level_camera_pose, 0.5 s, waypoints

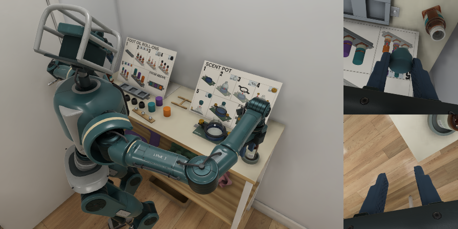R 276 683 592, 0 100 0, 84 0 55, 40. L -395 675 1353, 20 95 23, -76 1 65, 31. Base. Camera 855, -1 64 77, 100 2 0
R569671398500600500584500555040 L401669588520595523424501565031 B500500500

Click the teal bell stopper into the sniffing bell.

L434667556525595517438502579022
